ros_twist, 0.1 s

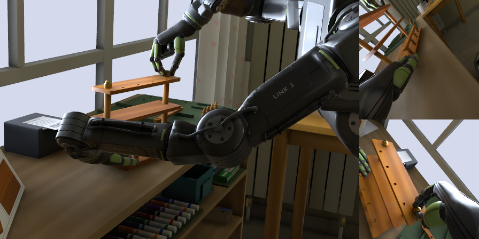R 407 -262 197, 0 0 -100, 100 -1 0, 6, tips 9 37 124, 24 55 124, 8 61 125, -10 43 56, -22 42 51. L 517 38 -22, -4 -21 -98, 27 94 -21, 30, tips 56 -104 74, 27 -144 96, 4 -154 101, -18 -145 97, -40 -123 85. Base. Camera 372 1247 469, 0 -97 -26, -100 -1 6

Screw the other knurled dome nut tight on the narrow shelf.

right_twist: {linear: {x: 0.000, y: 0.000, z: 0.000}, angular: {x: -0.02, y: 0.02, z: -0.64}}
right_gripper: {position: 0.000}
right_thumb: {thumb_x: 0.012, thumb_y: -0.001, thumb_z: -0.010}
right_index: {index_x: 0.000, index_y: 0.000, index_z: 0.000}
right_middle: {middle_x: -0.002, middle_y: -0.014, middle_z: -0.001}
right_ring: {ring_x: 0.000, ring_y: 0.000, ring_z: 0.000}
right_little: {little_x: 0.000, little_y: 0.000, little_z: 0.000}
left_twist: {linear: {x: 0.000, y: 0.000, z: 0.000}, angular: {x: 0.00, y: 0.00, z: 0.00}}
left_gripper: {position: 0.015}
left_thumb: {thumb_x: 0.000, thumb_y: 0.000, thumb_z: 0.000}
left_index: {index_x: 0.000, index_y: 0.000, index_z: 0.000}
left_middle: {middle_x: 0.000, middle_y: 0.000, middle_z: 0.000}
left_ring: {ring_x: 0.000, ring_y: 0.000, ring_z: 0.000}
left_little: {little_x: 0.000, little_y: 0.000, little_z: 0.000}
cmd_vel: {linear: {x: 0.000, y: 0.000}, angular: {z: 0.00}}
